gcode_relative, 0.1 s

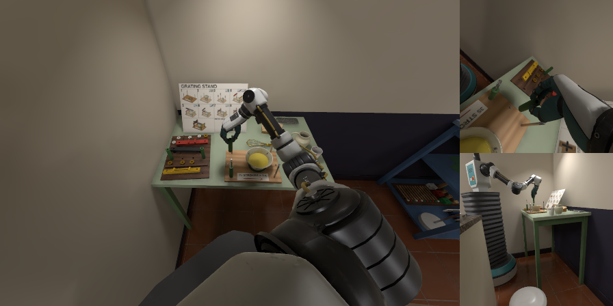R 477 -361 1041, 1 4 -100, 42 91 4, 10, tips 16 35 124, 25 61 125, 6 59 125, -10 43 56, -22 42 51. Base. Head -36 49. Camera 54 -52 1548, 53 -38 -75, -59 -81 0

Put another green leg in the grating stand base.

G91 G1 X-1.7 Y-8.0 Z3.8 A-0.6 B-0.3 C1.8 S0.0
M100 (thumb) 0.0 -4.0 1.0
M100 (index) 1.0 2.0 0.0
M100 (middle) 0.5 2.9 1.0
